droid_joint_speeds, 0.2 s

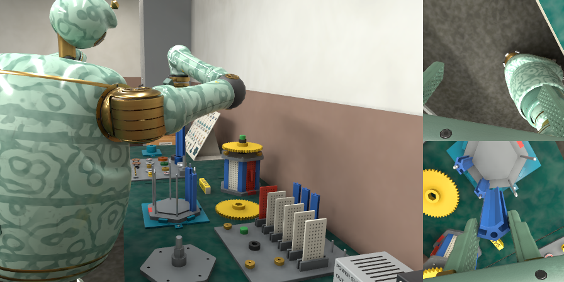R joints 105 10 -73 83 146 -139 -79, 498 -14 319, 0 -1 -100, -44 90 0, 34. L joints 149 80 -118 118 155 -133 87, 382 399 323, 0 1 -100, 0 -100 -1, 110. Torso joints 271. Base. Camera -400 -737 487, 82 54 -20, 55 -83 1

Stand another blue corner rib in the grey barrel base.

[-0.04, -0.50, 0.02, -0.40, -0.19, 0.03, -1.37, 0.73, -0.02, 0.00, 0.00, 0.01, -0.03, 0.03, -0.01, 0.00, 0.006, 0.000, 0.000, 0.00]
